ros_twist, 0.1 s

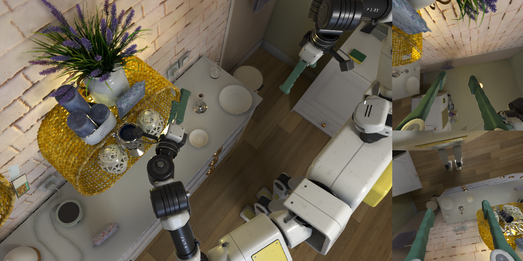R 353 30 1561, 0 0 -100, 0 100 0, 124. L 570 333 1502, 55 -82 -15, -24 -33 91, 60. Camera 253 629 2285, 25 -30 -92, -71 -70 4

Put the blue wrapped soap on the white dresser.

right_twist: {linear: {x: 0.000, y: 0.000, z: 0.000}, angular: {x: 0.00, y: 0.00, z: 0.00}}
right_gripper: {position: 0.124}
left_twist: {linear: {x: 0.068, y: -0.015, z: 0.002}, angular: {x: 0.30, y: 0.47, z: 0.27}}
left_gripper: {position: 0.060}
